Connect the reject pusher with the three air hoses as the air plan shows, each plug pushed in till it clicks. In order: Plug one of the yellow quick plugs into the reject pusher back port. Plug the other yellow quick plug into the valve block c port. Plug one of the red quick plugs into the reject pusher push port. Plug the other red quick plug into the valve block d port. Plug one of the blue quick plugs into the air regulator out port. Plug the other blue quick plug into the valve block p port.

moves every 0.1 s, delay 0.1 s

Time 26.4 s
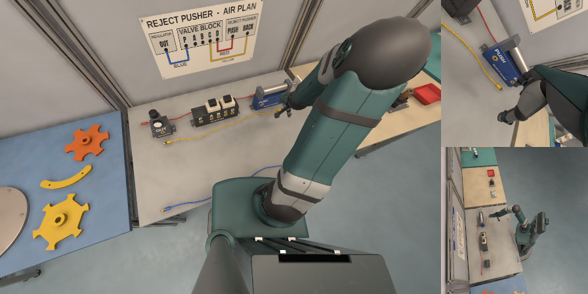C564 R582662385540592507483500599049t515503624i516590625m506544575e553540306 E500564

R516536530
R515534528501501499500
R513527523
R509519516
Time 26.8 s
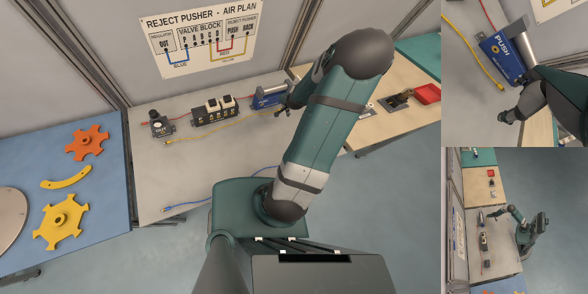C564 R587675395540591506484501599049t515503624i516590625m506544575e559551319 E500564

R505513510
R502506505
R501502502
hold
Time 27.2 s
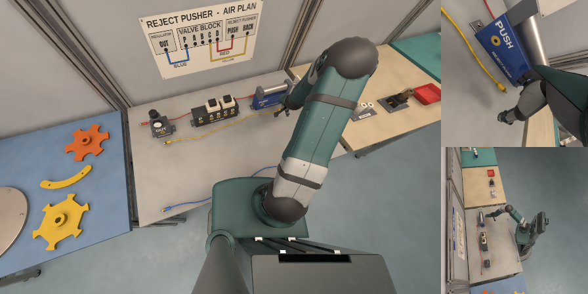C564 R590681400541591506485500599049t515503624i516590625m506544575e561557325 E500564

hold
hold
R494507501500499500500
R489514503500499501500
R490518503500499501500
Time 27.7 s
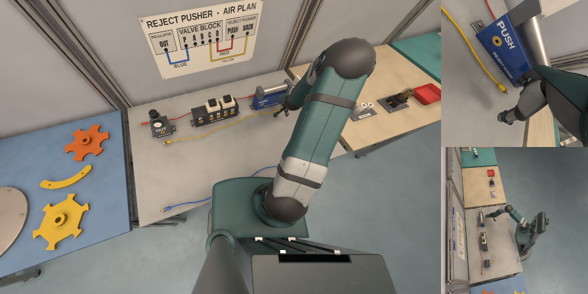C564 R589683401540591507484500599049t515503624i516590625m506544575e561558326 E500564

R495516502
R498512500
R499509500t500501499i500498496
R500506500t500503497i500498498
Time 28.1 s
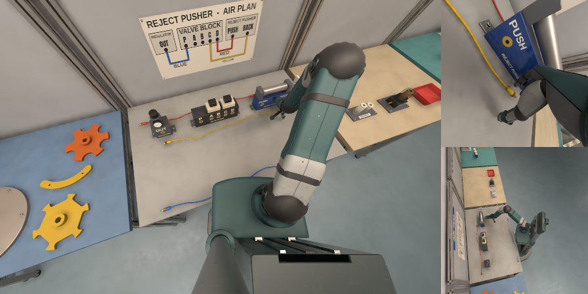C564 R587689401540592507483500599049t515503624i516590625m506544575e561562329 E500564

R502504499t500506500i500495501m500500499
R503503498t500500499i499499498
R503504498500500499500t500502493i500496492
R503505499i500498492
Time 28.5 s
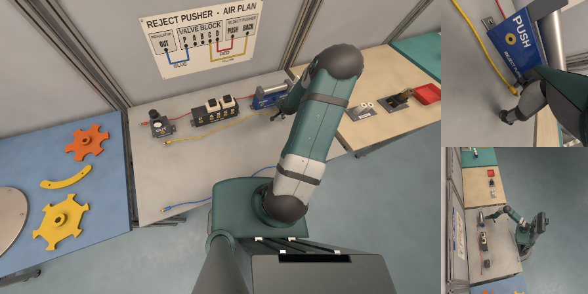C564 R588691401540591507483500599043t516507623i515585622m506544574e562563330 E500564

R504505499t499503492i500497492m500500501
R504505499t500505491i500496492
R503504498t500506492i500496493
R502504499t501506493i501496495
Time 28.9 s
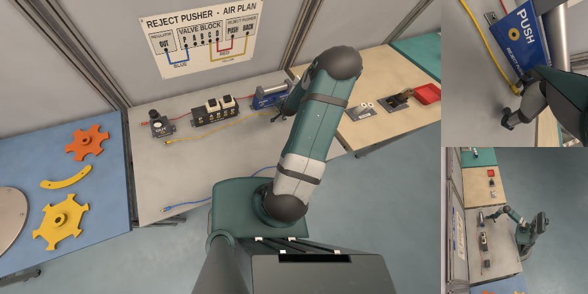C564 R589693400541591507484500599035t516512612i516580611m506543575e563565331 E500564

R501503499t500503500i500498500m500500499
R500502500t500507499i501493498m500500497
Rt500501499i500499500m500500499
Rt500501498i500498499m500500501
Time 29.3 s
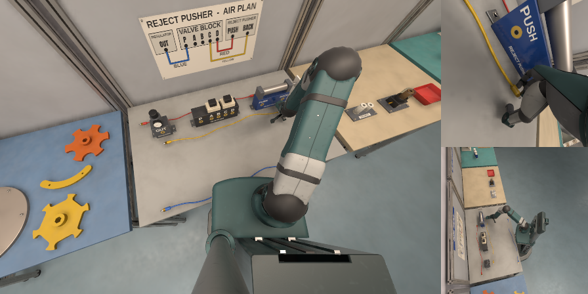C564 R589694400541591507484500599025t516519608i516574608m506544573e563566332 E500564

Rt501500499
Rt500502499i500497499
Rt501503500i501497500
R500501500t500504499i500496499m500500499
R500501500500500500500t501509497i502491497m500500497
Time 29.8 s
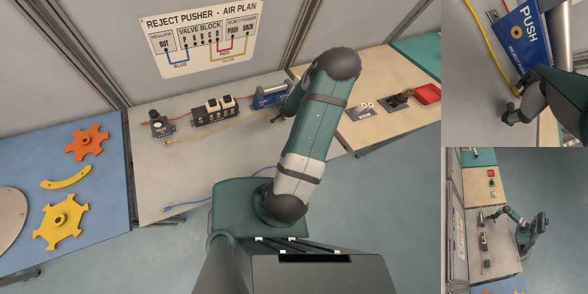C564 R589694400541591507484500599023t516520606i517572607m506544574e563566332 E500564

Rt500499500i500499500m500500499
Rt500504499i500496499m500500499
Rt500500501i499501502m500500502
Rt500500501i500499501m500500501
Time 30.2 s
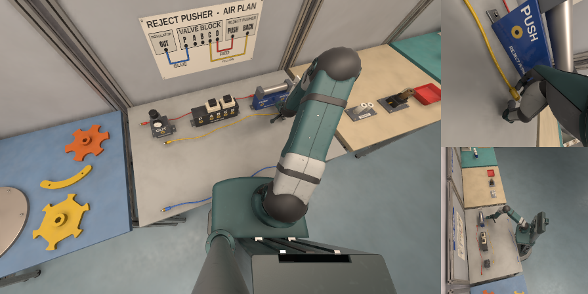C564 R589694400541591507484500599017t517524605i517568606m506544573e563566332 E500564

R501501500t501502501i500499501m500500502
Rt500502500i500498500m500500501
R500502500t501507498i501493498m500500497
R500503500t501510496i502490496
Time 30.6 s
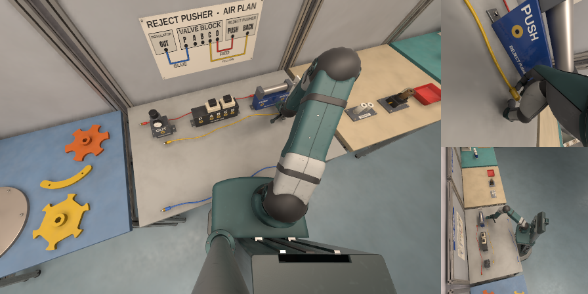C564 R590695400541591507484500599013t517527606i517566607m506543574e563566332 E500564

R500503500t501508497m500500497
R500502500t500496502i499505502m500500502
Ri499506503
Rt499494503i498507504
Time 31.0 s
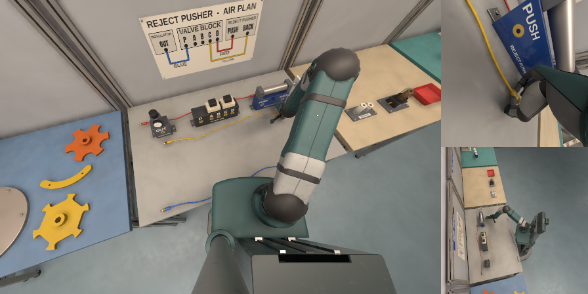C564 R590695400541591507484500599005t518532604i519561605m506543571e563567332 E500564

Rt500498501i499503502m500500502
Ri499502501m500500501
hold
Rt500505500i500496501
hold
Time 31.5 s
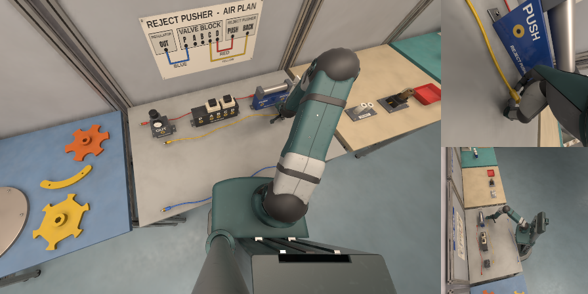C564 R589695400541591507484500599012t517528607i517565607m506543574e563567332 E500564

Ri500495500
Rt500502500i501495500
Rt500502500i501495500
Rt500499499i500498499
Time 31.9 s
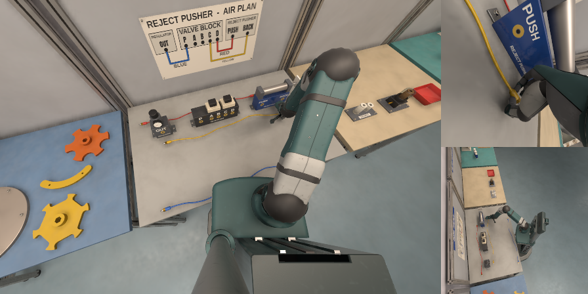C564 R589695401541591507484500599005t517532607i518561608m506543574e563567332 E500564

Rt501506496i501493496m500500498
Rt502513492i503488492m500500497
Rt502515492i503487492m500500497
R500501499t502514494i502487494m500500497
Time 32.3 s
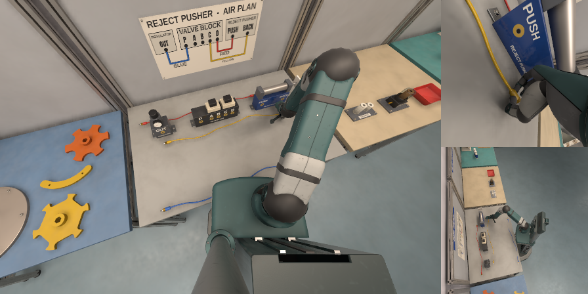C564 R589695400541591507484500599003t518534605i519559607m506543572e563567332 E500564

Rt502514493i499486493m500500497
Rm500500497
Rt503515492i496487493m500500497
Rt503515492m500500497
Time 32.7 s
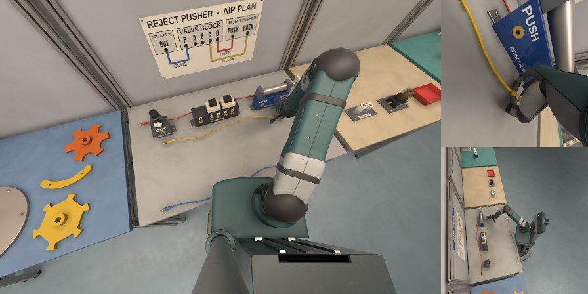C564 R589695400541591507484500599001t517534605i522558606m506543569e563566332 E500564

hold
Ri502485492m500500497
hold
R501500500
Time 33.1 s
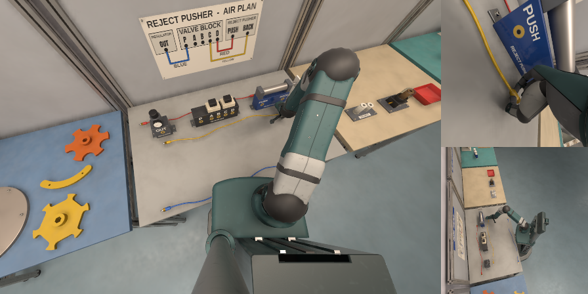C564 R589695400541591507484500599002t518534606i518558607m506543565e563567332 E500564

R500495500m500501499
R500490500501500500500t502514492i503487493
R500484499t502510495i502490495m500501499
R501484498499499499500t501506497i501494497m500501498
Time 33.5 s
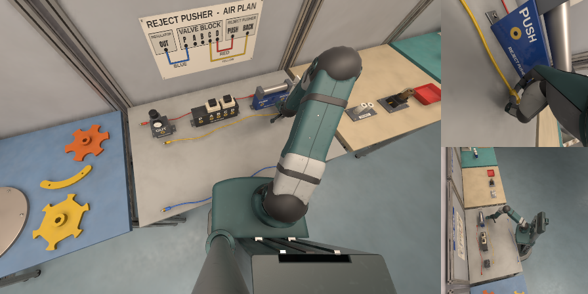C564 R589693400541591507484500599002t519534606i518558607m506544563e563565331 E500564

R501490497497495496500m500501499
R502495497495491493500
R502497497494488491500
R502496496493486490500
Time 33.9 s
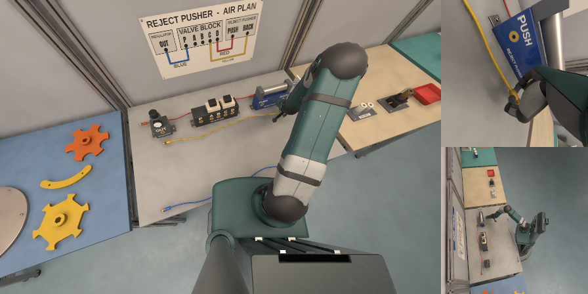C564 R590689399546588507475506597003t519534606i518558607m506545562e562562329 E500564

R502497496493486489500
R502497496493486490500
R502497496493486490500
R502497496493485490500
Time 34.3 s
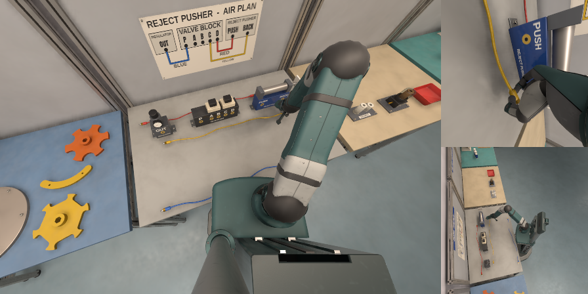C564 R591687397557581509459520589003t519534606i518558607m506545562e561560328 E500564

R502497496493485490500
R503497496493485490500
R503497497493485490500
R503497497493485491500
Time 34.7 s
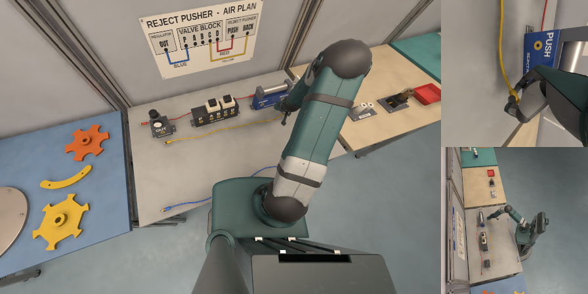C564 R592686396566573515445535576003t519534606i518558607m506545562e561559327 E500564

R504497498493486491500
R504498498493485491500
R504499499493485491500
R504499500494485491500
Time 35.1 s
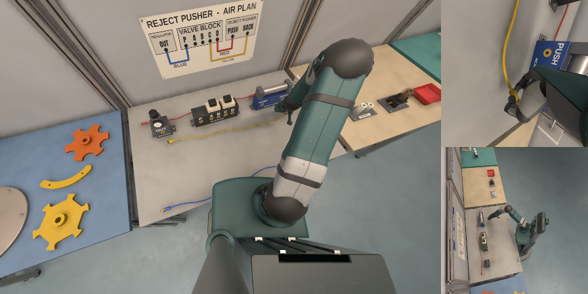C564 R594685396571566522436549559003t519534606i518558607m506545562e561558326 E500564

R505499501494485491500
R506499501493485491500
R506500501493484491500
R506500502493484492500
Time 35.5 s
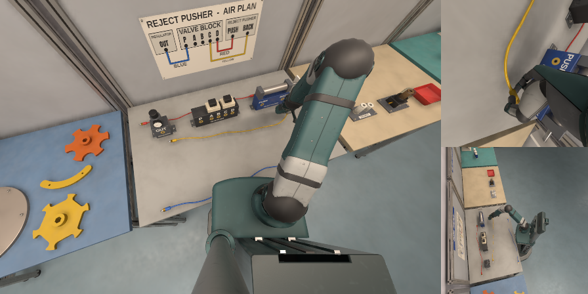C564 R596684396573560533432562539003t519534606i518558607m506545562e561558326 E500564

R505500503494484492500t499507496
R505500504494484492500
R505500506494484492500
R504500508494484493500
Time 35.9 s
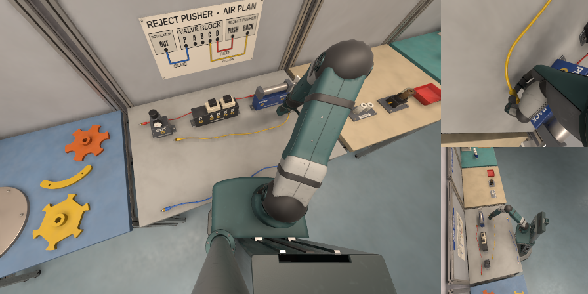C564 R598684398571555544433573517003t519534606i518558607m506545562e562559327 E500564

R502501509494484493500
R500502510495485494500
R499502510495487495500
R499501509497490496500
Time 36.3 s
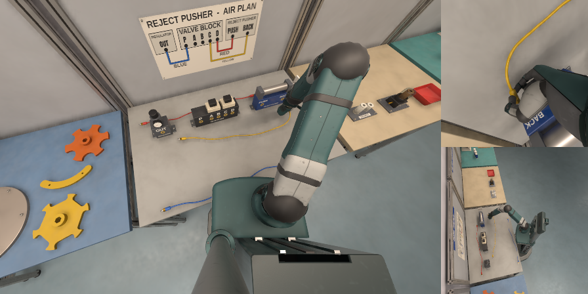C564 R598684402566553554438579499003t519534606i518558607m506545562e562561328 E500564

R500501506498493497500
R500501503499496498500
R500501501499498499500
hold
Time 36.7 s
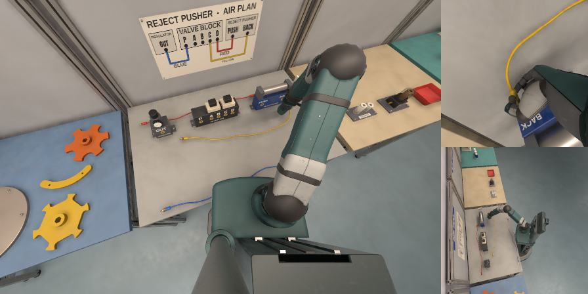C564 R598685405562552559442581489003t519534606i518558607m506545562e562563330 E500564

hold
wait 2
R498500506498497499500
R496500512496493499500
R496500516495491498500
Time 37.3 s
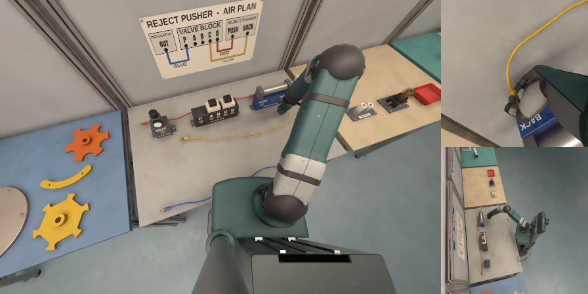C564 R597685407560553560443581486003t519534606i518558607m506545562e562563330 E500564

R496500515495492498500
R497500511496494499500
R497499508498496499500
hold
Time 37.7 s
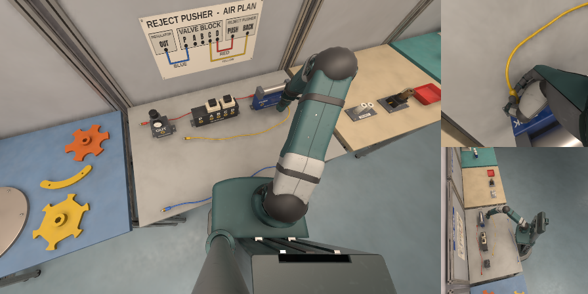C564 R596685412555555563447581475003t519534606i518558607m506545562e562566332 E500564

R499500502500499500500
hold
hold
hold
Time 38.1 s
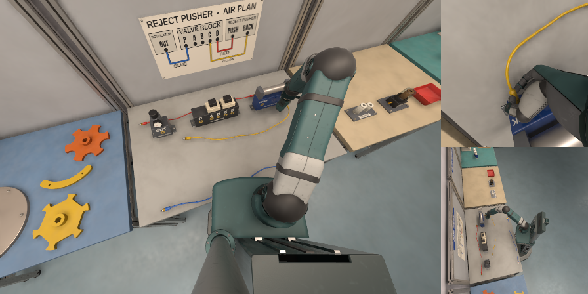C564 R595685413554555563447581474003t519534606i518558607m506545562e562567333 E500564

R500500500
R500500502t498506497i501493497
R499500503
R498500504
R498500505
R499500505
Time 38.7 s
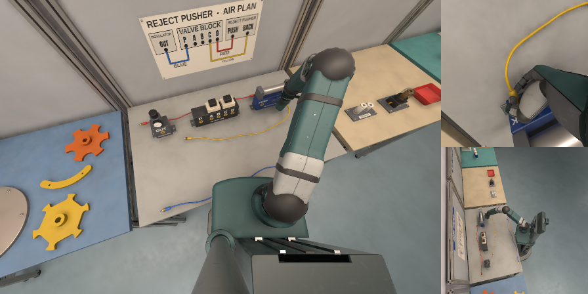C564 R595685414554555563447581474003t517534606i518558607m506545562e561567333 E500564

R499499505
R498499504
R498500505
R498500505499500500500t500508496i502491496
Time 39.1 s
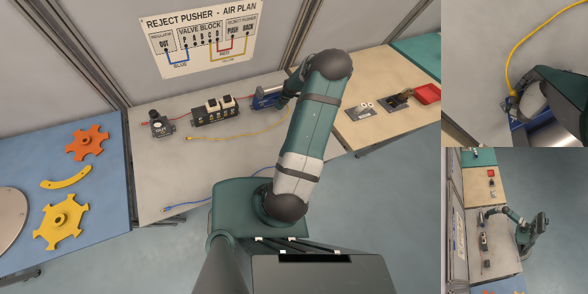C564 R594685416554556563447581474003t518534606i518558607m506545562e561568334 E500564

Rt500510495i502490495
R498500503t500512494i502489494
Rt500514493i502487493
Rt501515492i503486492
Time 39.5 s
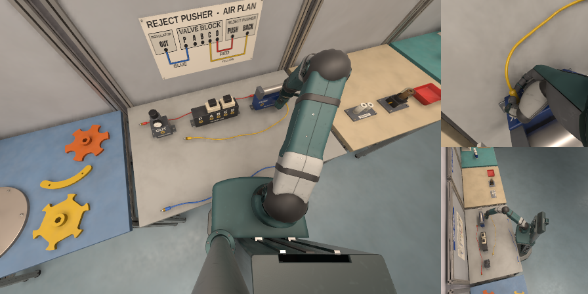C564 R594685417553556563446580474003t518534606i518558607m506545562e561569335 E500564

Rt500512494i502489494
Rt500504498i500496498
R499500501t500499500i500501500
R499500500t500497500i499503500
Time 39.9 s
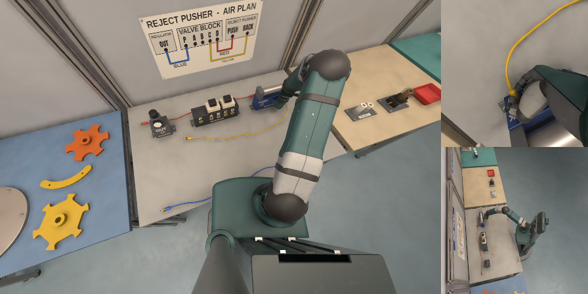C564 R594685417553556563446580474003t519534606i519557607m506545562e561569335 E500564

R501500497501500500500t499496501i499503500
R505502488504502499500
R507503480508503498500t499505500i500495501m500498512
R506502483507503498500i500495500
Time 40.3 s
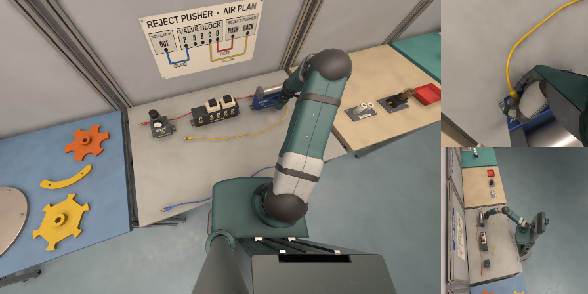C564 R594685415554555564447581476009t518530607i518561607m506545562e561568334 E500564

Ri501495500
Rt500503500i501495500
Rt500502500i501495500
R499499501i501495499
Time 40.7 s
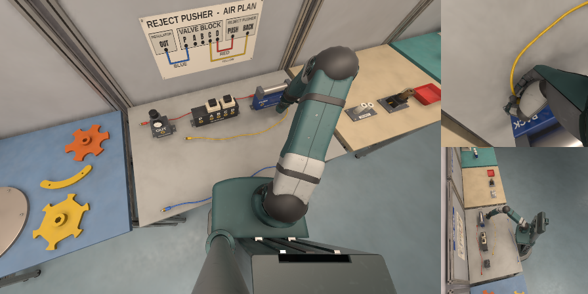C564 R596686411557550566448583482000t518536607i519555608m506543574e562566332 E500564

R499499502t500503499i501494498
R499499505t500500499i500499499
R498498507499500501500t501507496i501493496m500500499
R497498509t501513492i502487491m500500497
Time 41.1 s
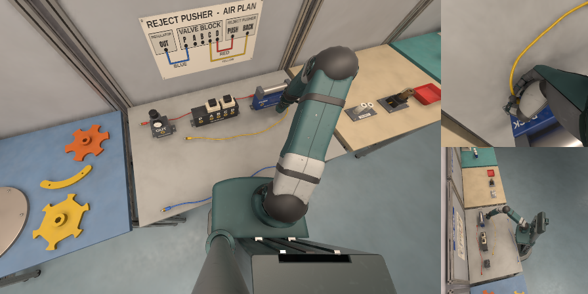C564 R596686411557550566447583482000t518535607i519553609m506543574e562566332 E500564

R496499511t501518490i503483489
R497500512m500500497
R497500513t501517491i503485491m500500497
R497499513t500514493i502488493m500500497
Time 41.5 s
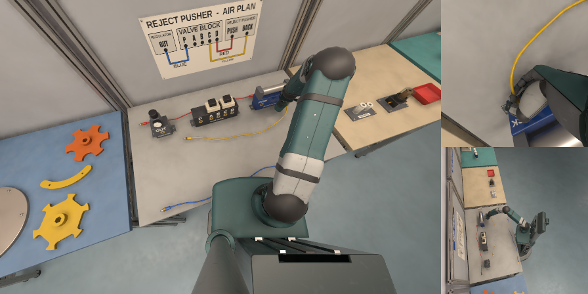C564 R594686413556551565446582482000t519536605i520552606m506543571e561567334 E500564

Rt500511495i502490495m500500497
R499498508t499508497i501493497m500500497
R501498504t499506499i500496499m500501498
R503499501t499504500i500497500m500500501
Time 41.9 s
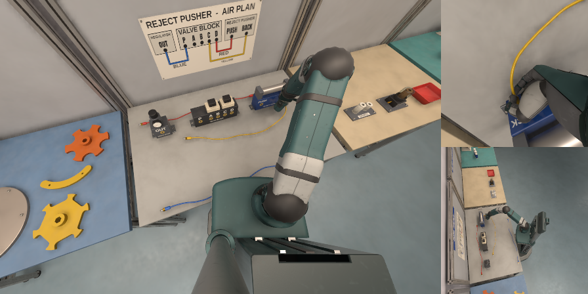C564 R593686414556551565446582482000t519535605i519551606m506543567e560567334 E500564

R503499499t499505499m500500502
R504499499500500499500i501496499m500500503
R505499501t499506498i501495498
Rt499507497m500500501
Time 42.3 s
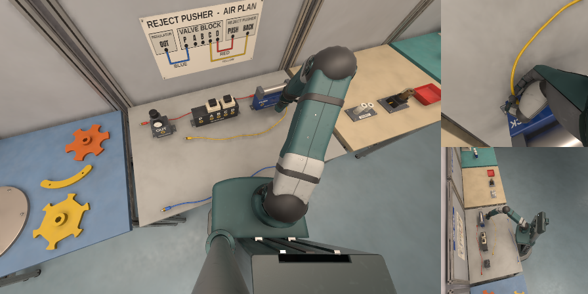C564 R594685412556550565447583482000t519535606i519552608m507544568e561566333 E500564

Ri501494497
Rt500508497m500500499
Rt500509496i501493496
R500500505i501492496
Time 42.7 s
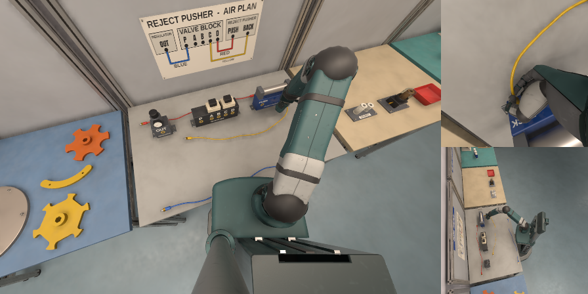C564 R595685412557550565447583482000t519535606i520552608m507544569e561566332 E500564

R498500509t500510495i501492495m500500499
R497499513500500501500i502491495
R497499514t500511495m500500499
R497499514t500510496
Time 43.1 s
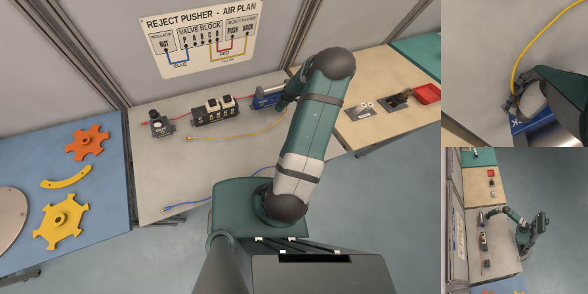C564 R594685413556551565446583482000t519536605i521552607m507544568e561567334 E500564

R497499511m500500499
Rt500511495
R500499505t500512495i502490495
R502498499500499499500m500500499
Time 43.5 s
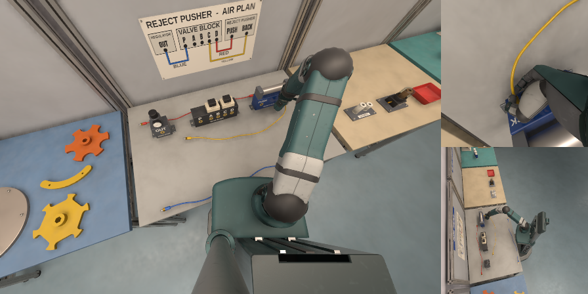C564 R593686415556551565446582482000t520535605i519552607m507544567e560567335 E500564

R503499496t499513495i502489494
R504499495500500499500t500514494
R504499497t500514493i503488493m500501499
R504499498t500515492i502487491
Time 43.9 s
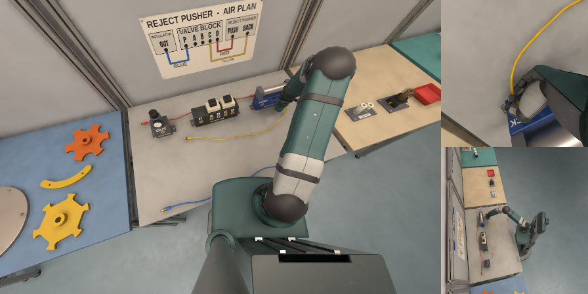C564 R594685413556550566447583482000t519535606i519552608m507544566e561566333 E500564

R503500499
Rt500516491i503486490m500500499
Rt500512494i502489493m500500498
Rt499509495i501492495
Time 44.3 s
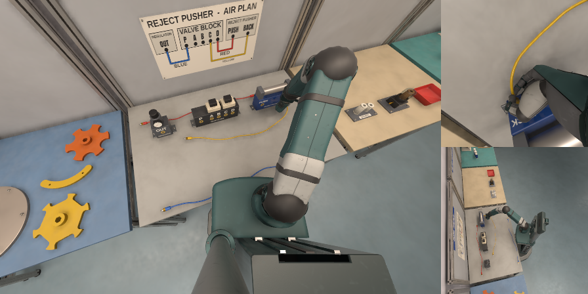C564 R595685412556550566447583482000t519536607i520552608m507545565e561566332 E500564

Rt499508496i501493496
Rt499504498i500499498m500500502
Rt498499499i499506499m500497506
Rt499497500i499508500m500499506
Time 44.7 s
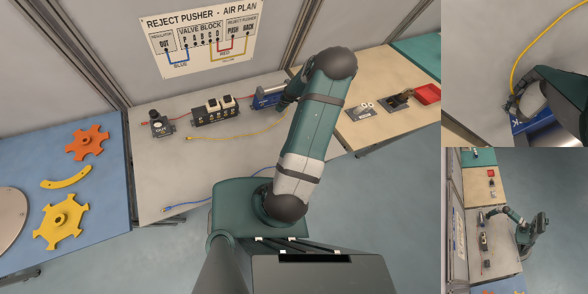C564 R596685412557550565447583482000t519536607i519553608m507545564e562566332 E500564

Rt499496500i499508500
Ri500504500m500500503
Rt500499500i500501500m500500502
Rm499500504
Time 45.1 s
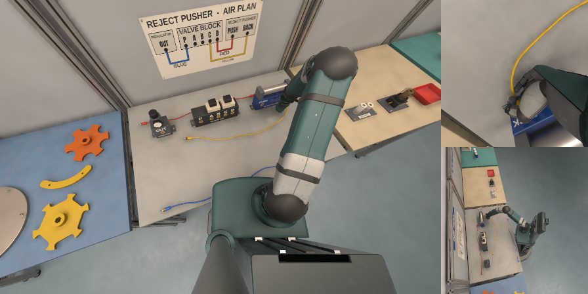C564 R596685412557550565447583482005t517532606i518562608m507543571e562566332 E500564

R496495496t500496501i499504500
R492488488500499500500m500500502
R488479479501501501500t500497500
R487474472502506503500
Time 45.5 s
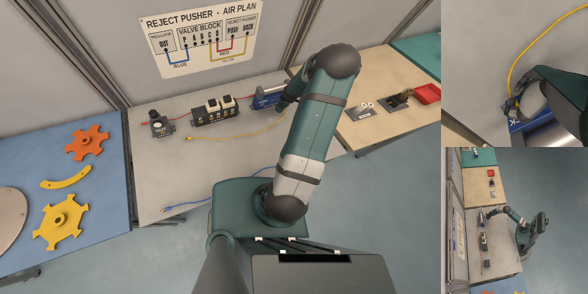C564 R593682409556550566447583482010t517529607i517565608m506543574e561563330 E500564

R483476473504512506500
R476486478505515509500t500499500
R470494485505516510500
R467499488505516511500
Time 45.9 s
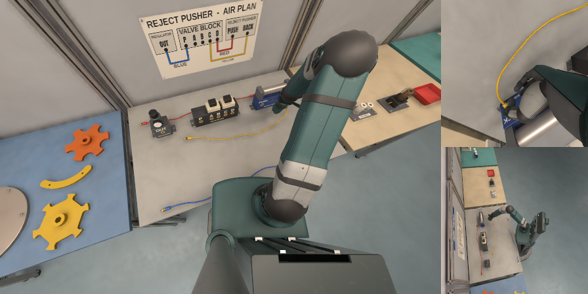C564 R585674398562552559438578496011t518529606i517566608m506543574e556553322 E500564

R466500489506516511500
R465501489506516512500
R465501490505515512500
R465501490504515512500
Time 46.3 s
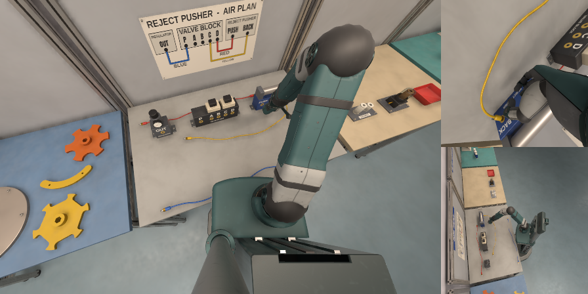C564 R572675393566558549428567518012t518528607i517566608m506543574e550549319 E500564

R465501490504515513500
R465500490505515513500
R465500490504515513500
R466500490504514514500
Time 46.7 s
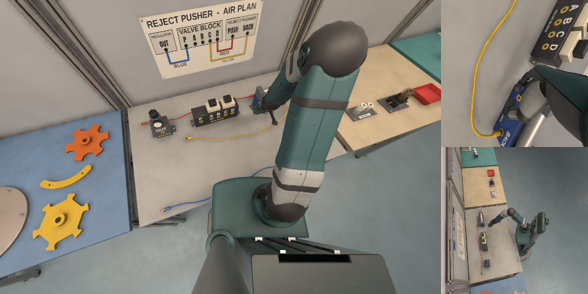C564 R558675389564567539423551538012t518528607i517566608m506543574e545547317 E500564

R466500490504514514500
R466501489503514514500
R466501489502514515500
R467500490502514515500
